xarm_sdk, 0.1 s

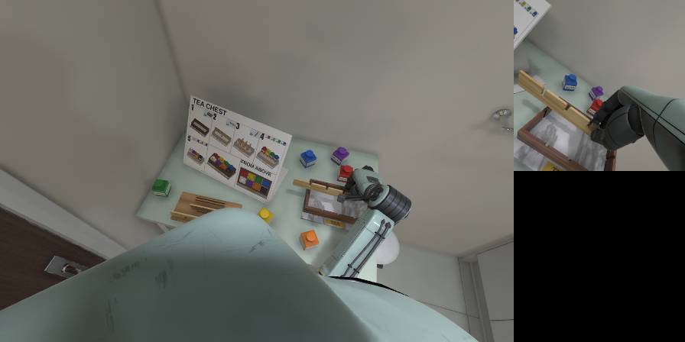R 533 259 140, 1 8 -100, 69 72 7, 0, tips 20 46 149, 31 66 150, 8 65 150, -14 51 68. Base. Head 62 57. Camera 63 62 893, 26 48 -84, 88 -47 0
arm.set_servo_cartesian([533.3, 258.9, 139.8, 176.2, -2.7, 136.8])
arm.set_gripper_position(4)
arm.move_thumb(19.9, 45.7, 148.7)
arm.move_index(30.9, 65.7, 149.9)
arm.move_middle(8.5, 64.9, 149.9)
arm.move_ring(-14.0, 50.8, 67.5)
base.move(0.0, 0.0, 0.0)
head.move(61.7, 56.9)

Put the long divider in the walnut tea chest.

arm.set_servo_cartesian([576.0, 233.6, 129.7, 176.2, -2.6, 136.3])
arm.set_gripper_position(1)
arm.move_thumb(20.8, 56.7, 145.2)
arm.move_index(30.0, 61.2, 148.3)
arm.move_middle(7.8, 59.8, 147.6)
arm.move_ring(-14.1, 50.8, 67.5)
base.move(0.3, 0.0, 0.0)
head.move(61.6, 56.9)
